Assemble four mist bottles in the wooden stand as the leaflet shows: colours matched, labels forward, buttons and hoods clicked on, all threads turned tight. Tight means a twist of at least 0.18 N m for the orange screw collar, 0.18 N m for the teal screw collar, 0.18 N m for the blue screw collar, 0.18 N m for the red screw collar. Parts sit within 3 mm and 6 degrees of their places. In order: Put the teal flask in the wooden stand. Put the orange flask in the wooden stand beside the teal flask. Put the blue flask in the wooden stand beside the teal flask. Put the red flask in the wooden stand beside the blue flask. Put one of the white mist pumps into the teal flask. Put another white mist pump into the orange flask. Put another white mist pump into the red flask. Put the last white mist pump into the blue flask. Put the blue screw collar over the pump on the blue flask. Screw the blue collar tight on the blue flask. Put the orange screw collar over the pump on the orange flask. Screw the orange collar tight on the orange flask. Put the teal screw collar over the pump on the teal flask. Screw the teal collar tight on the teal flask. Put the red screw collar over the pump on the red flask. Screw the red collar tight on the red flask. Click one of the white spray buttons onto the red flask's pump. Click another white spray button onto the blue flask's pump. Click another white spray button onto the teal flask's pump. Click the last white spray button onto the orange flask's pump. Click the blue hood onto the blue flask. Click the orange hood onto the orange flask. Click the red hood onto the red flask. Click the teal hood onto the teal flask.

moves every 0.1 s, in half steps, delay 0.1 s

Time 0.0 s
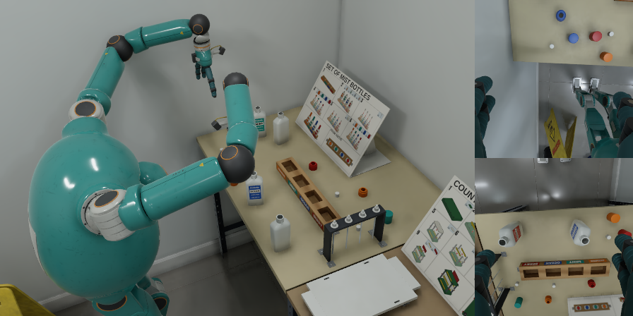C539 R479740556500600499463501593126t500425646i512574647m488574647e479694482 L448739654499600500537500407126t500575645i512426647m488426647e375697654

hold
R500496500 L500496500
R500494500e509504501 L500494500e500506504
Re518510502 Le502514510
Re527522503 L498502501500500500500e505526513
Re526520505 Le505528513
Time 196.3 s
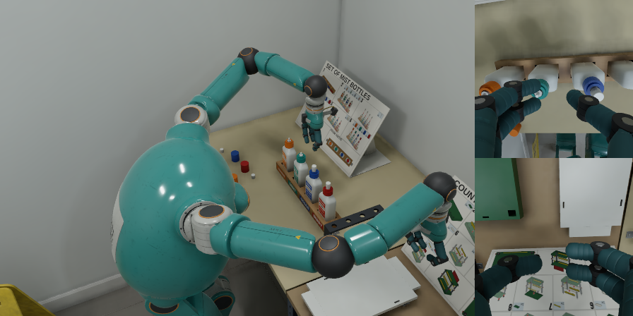C539 R596759464500600500459500591022t500480629i512519631m488519630e532716428 L536768594498600507528507404027t500523645i512478646m488478646e485712644

B490486555
B489484563
B488482569
B487482572
B488482572
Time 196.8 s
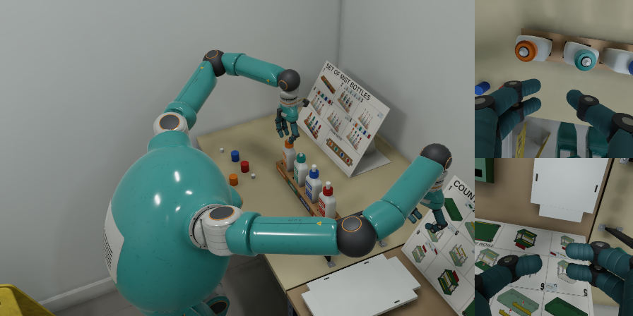C539 R601759494500600500438500579022t500480629i512519631m488519630e547716444 L512767606496600506550507414027t500523645i512478646m488478646e451712642

B488483568
B489484562
B491487552
B493490540
B495494526
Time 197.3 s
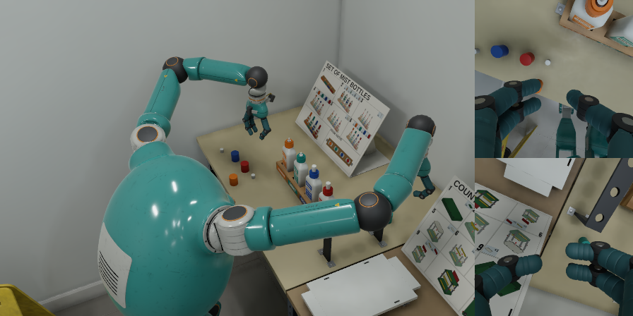C539 R599759521500600500423500564022t500480629i512519631m488519630e558716461 L489767612495600505568507427027t500523645i512478646m488478646e421712634

B498497512
hold
hold
hold
hold
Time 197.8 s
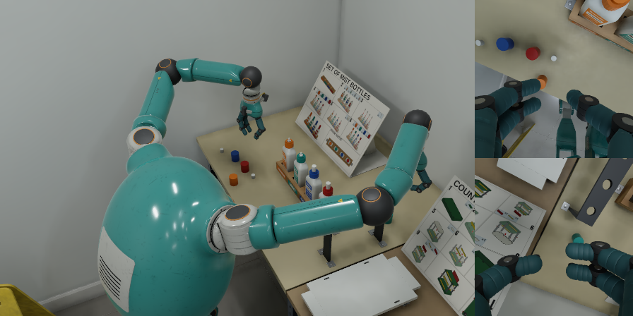C539 R599759524500600500422500562022t500480629i512519631m488519630e559716462 L487768612495600505569507428027t500523645i512478646m488478646e419712633

L498508501500516500500t500504500i500497500m500496500
L499520503500534500500t500512500i500489500m500489500
L497542503500554500500t500511500
L496564506500568500500m500492500
L494578507500576500500
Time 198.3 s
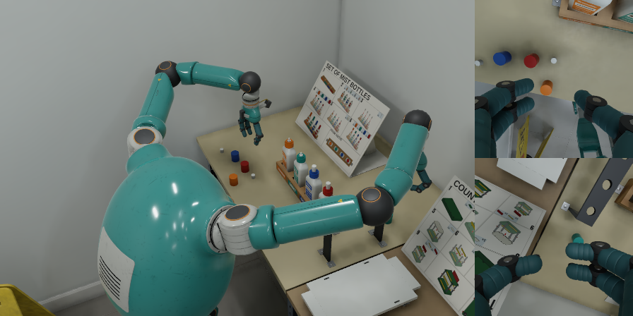C539 R599759524500600500421500562022t500480629i512519631m488519630e559716462 L486776613497600506538507408048t500533645i512468646m488469646e417717635

L494584507500578500500
L494588507500580500500e488534507
L494588507500578500500e488534507
L493580505499572498500e489532504
L495572504499564498500
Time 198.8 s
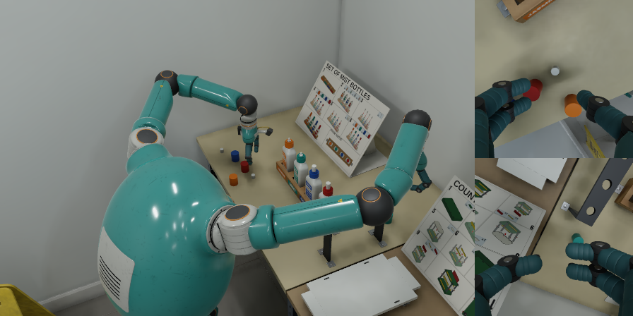C539 R599760524500600500422500562022t500480629i512519631m488519630e559716462 L484799614501600506468506406050t500534645i512467646m488467646e415727636

L497550503501550497500
L498538501500534500500
L500516500500516500500
L500506500
hold
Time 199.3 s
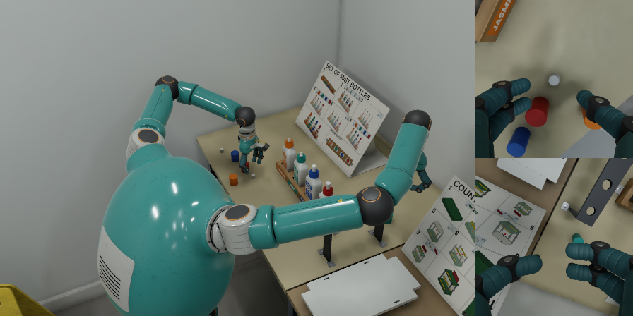C539 R599759524500600500421500562022t500480629i512519631m488519630e559716462 L484808615504600505444507418050t500534645i512467646m488467646e414731637

hold
L501518502t500496500i500504500m500504500
L501536502t500488500i500512500m500512500
L500544500
L502540499t500488500i500512500m500512500
L500532500t500488500i500512500m500512500
